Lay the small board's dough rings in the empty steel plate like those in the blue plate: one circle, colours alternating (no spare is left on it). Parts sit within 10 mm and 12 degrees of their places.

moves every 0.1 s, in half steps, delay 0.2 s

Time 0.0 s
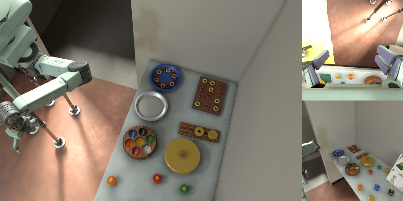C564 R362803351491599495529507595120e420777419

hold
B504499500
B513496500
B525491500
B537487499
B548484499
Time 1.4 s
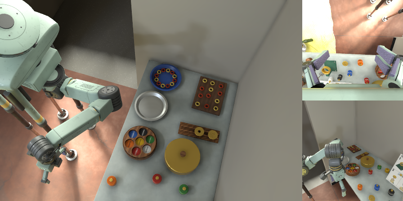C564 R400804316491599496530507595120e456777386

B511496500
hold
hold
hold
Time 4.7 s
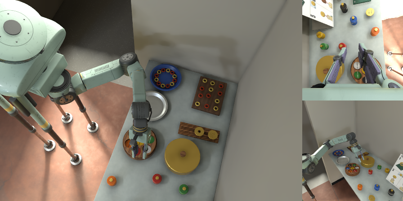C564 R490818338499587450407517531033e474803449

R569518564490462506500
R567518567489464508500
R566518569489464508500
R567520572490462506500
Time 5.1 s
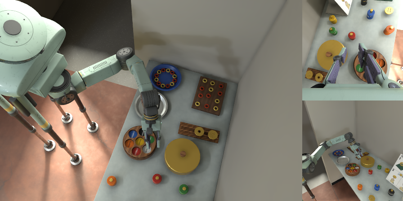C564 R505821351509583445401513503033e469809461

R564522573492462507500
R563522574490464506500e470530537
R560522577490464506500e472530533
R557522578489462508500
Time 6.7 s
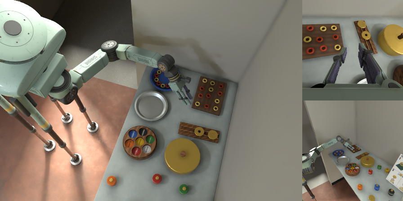C564 R552844421552572454452480414033e444829487

R507508517
hold
R500500500
hold
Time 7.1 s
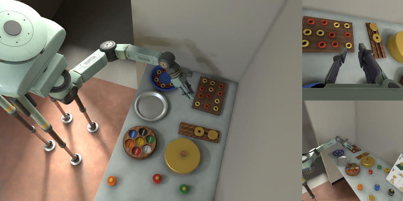C564 R555847429556571458463477410033e442831488

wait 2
R514506494
R529516488
R542530483
R547540483
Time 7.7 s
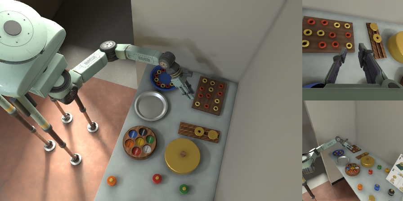C564 R556847429556571458463477410033e443831488

R538544486
R528544489
R516536495
R507528499
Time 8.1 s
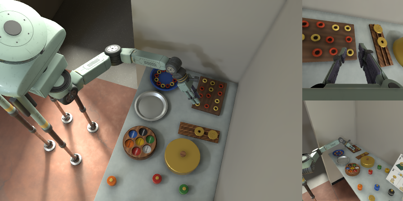C564 R565855425556572458463477410033e449833482

R503522499
R500516500
R500508500
hold
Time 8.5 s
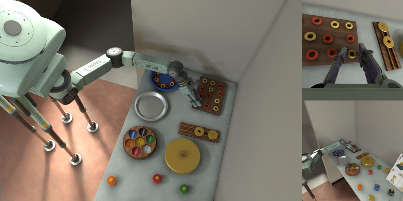C564 R568862424556572458463477410033e450836480

hold
R500504500502500501492
hold
hold
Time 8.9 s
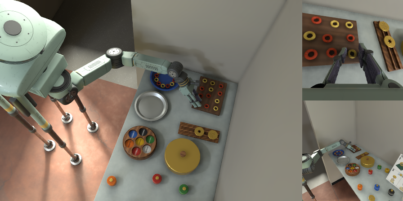C564 R568862424557571459463477410033e450836480

hold
R498498499
R494490499
R480476495500504500500
R458466490498508499500
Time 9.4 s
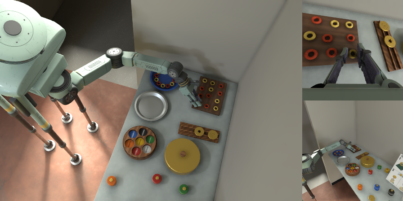C564 R567862424556572459463478410025e450836480

R434464485500508500500
R412472478500510500500e453510532
R400480472500512500500e445518533
R395488472499512502500
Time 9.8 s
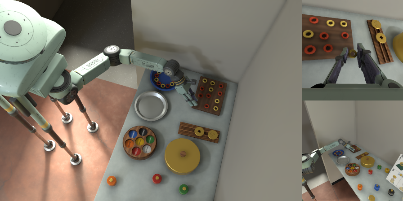C564 R559857422555571457459478411025e445835485

R392496470499512502500
R391500472499512502500
R394504471499512502500
R394510471499514502500
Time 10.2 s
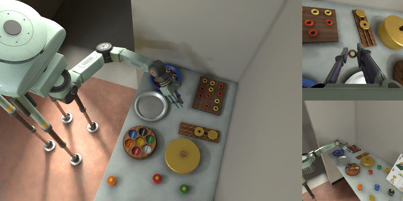C564 R537853416552571452452478415025e433839491

R397514473500514500500
R412520476499512502500
R429522480499512502500
R454524488499510502500
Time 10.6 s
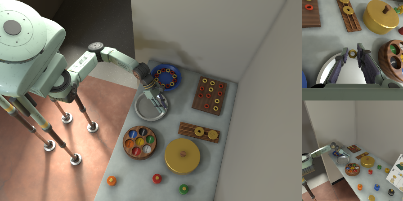C564 R515855411548571448445478419025e420844496

R477518493
R493510496
R498502499500502500500
hold
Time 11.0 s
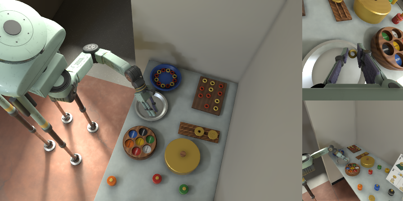C564 R504859408544571445440478423025e413848496

hold
hold
R501518503
R501532503
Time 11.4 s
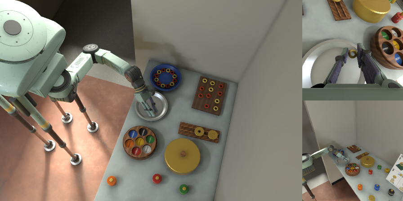C564 R504860408544571445440478423025e413848496

R501530503
R500518500
R500510500
hold
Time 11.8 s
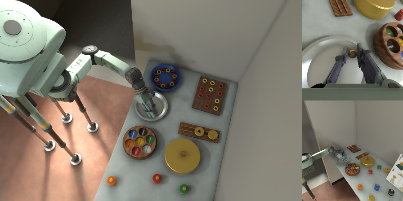C564 R504865408544571445440478423025e411851496

hold
hold
R500500500500500500508
hold
hold
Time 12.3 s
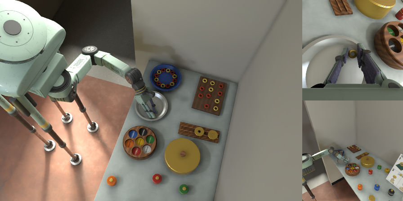C564 R504865408544571445440477424025e411851495

hold
R502496501
R504486500
R519476503500498500500
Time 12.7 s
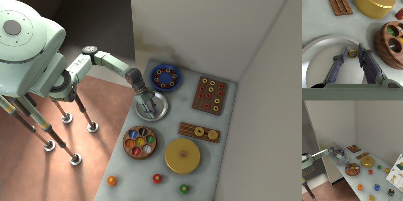C564 R504865408544571445440477424033e411851495

R541466507500496500500
R566464511500496500500
R588466513500494500500
R600472515500494500500
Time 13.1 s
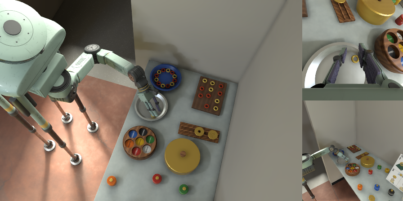C564 R511860409545571446441478422033e415848496

R606478515498494499500
R606484515499494497500
R610488517499492497500
R610490517501492498500
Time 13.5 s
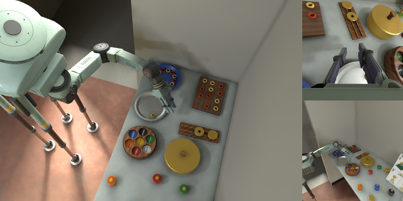C564 R532854412546571447444477421033e430841492

R608494516501492498500
R608496516499492497500
R609498515499492497500
R607502514501492498500
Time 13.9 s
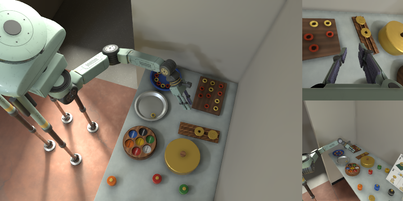C564 R555852416549571449448477418033e445835485

R609506515501492498500
R605508515499492497500
R595512512499492497500
R572518507
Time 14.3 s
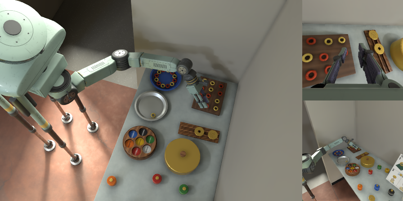C564 R578852418551570450451476416033e459829472

R548520502502494496500
R526516502
R511508501
hold
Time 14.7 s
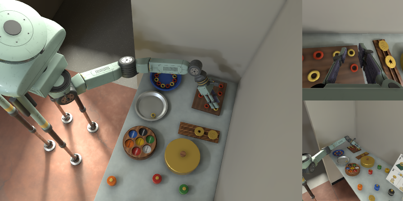C564 R592856419554570452454476414033e469825458

hold
hold
hold
R503518495500502500500
R506534487500504500500
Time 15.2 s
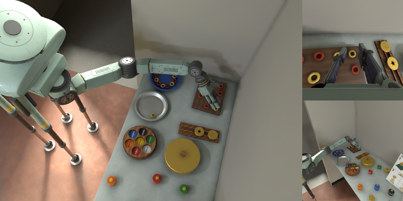C564 R592856419554570453455477414033e470825457

R505534489
R504522497
R500510500
hold
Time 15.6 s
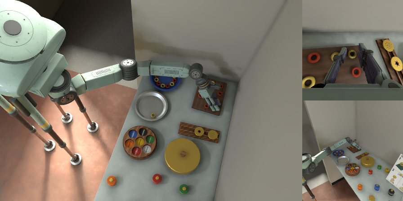C564 R593861417553570452453477415033e471827455

hold
R500502500499502502492
hold
hold
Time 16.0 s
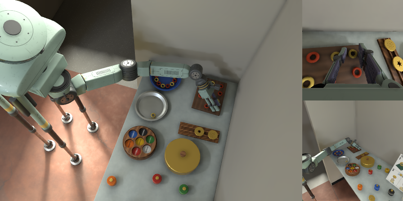C564 R593862418554569452453477415033e471828455

hold
R500500500
R496492500
R490482502503500499500
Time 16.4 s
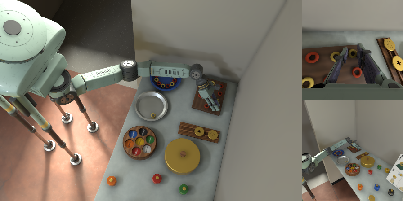C564 R593862418553570451452476415026e471828454

R470472507505500498500
R445470511505502498500
R422472517504502500500
R406478518504502500500
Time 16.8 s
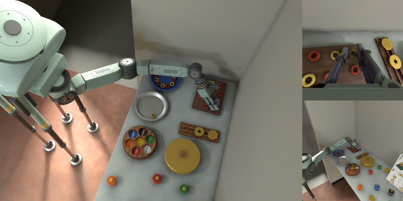C564 R590859418553570453452478415025e469827459

R396482519505502498500e425522583
R397488518507504499500e427522569
R396492519506504501500
R396496519506504501500
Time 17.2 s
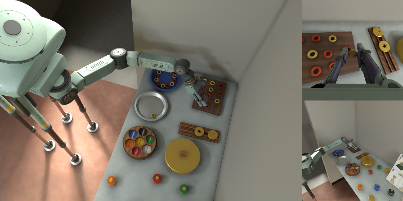C564 R571854422554571455452483414025e455831477

R396498519507504499500
R396500519507504499500
R399500519504504500500
R396502519506504501500
